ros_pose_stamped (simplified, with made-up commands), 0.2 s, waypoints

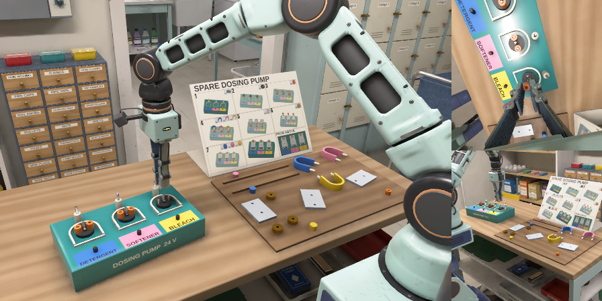R 548 273 143, -1 -1 -100, 100 7 -1, 14. Base. Camera -208 512 635, 78 -43 -46, -47 -88 3
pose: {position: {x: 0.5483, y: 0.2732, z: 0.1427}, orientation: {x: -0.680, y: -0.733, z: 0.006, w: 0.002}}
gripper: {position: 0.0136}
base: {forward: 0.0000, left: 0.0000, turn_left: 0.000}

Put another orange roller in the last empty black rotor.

pose: {position: {x: 0.5515, y: 0.2869, z: 0.1247}, orientation: {x: -0.657, y: -0.753, z: 0.000, w: 0.000}}
gripper: {position: 0.0000}
base: {forward: -0.0001, left: 0.0003, turn_left: 0.000}
